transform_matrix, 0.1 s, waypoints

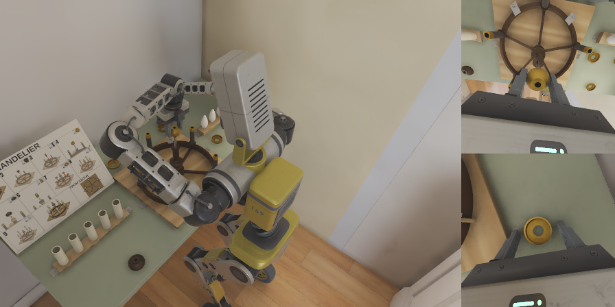R 621 -169 18, 9 47 -88, 98 -17 1, 76. L 372 1 272, 0 0 -100, -9 -100 0, 43. Base. Camera -284 627 1147, 36 -57 -74, -79 -61 8
right matrix: 0.150 0.985 0.089 0.621 0.864 -0.174 0.473 -0.169 0.481 0.006 -0.877 0.018; gripper: 0.076
left matrix: 0.996 -0.086 0.000 0.372 -0.086 -0.996 0.002 0.001 0.000 -0.001 -1.000 0.272; gripper: 0.043
base: 0.000 0.000 0.000

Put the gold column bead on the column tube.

right matrix: 0.150 0.985 0.089 0.622 0.864 -0.174 0.473 -0.169 0.481 0.006 -0.877 0.017
left matrix: 0.996 -0.087 0.007 0.372 -0.087 -0.996 -0.003 0.000 0.007 0.002 -1.000 0.269; gripper: 0.033
